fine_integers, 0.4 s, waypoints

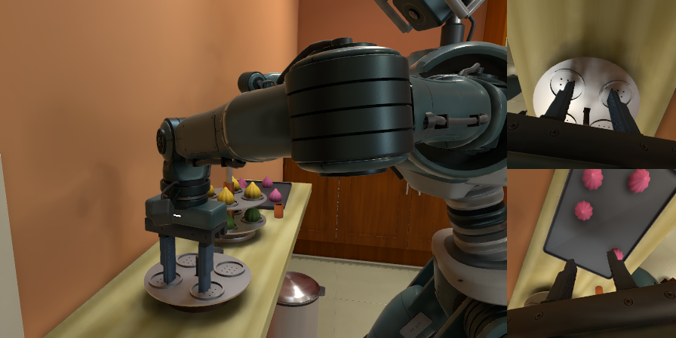R 464 -255 982, -1 1 -100, -71 -70 0, 46. L 418 303 905, 2 -1 -100, 99 -15 2, 50. Base. Camera 188 800 1188, 24 -95 -21, -97 -25 1
46444,-25455,98220,-28986,12066,150,4631,41752,30338,90457,23665,20322,146,5012,0,0,0

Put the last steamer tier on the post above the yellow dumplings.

46452,-25456,98209,-28986,12068,154,4631,41742,30252,90413,23656,20319,144,11,1,3,-2
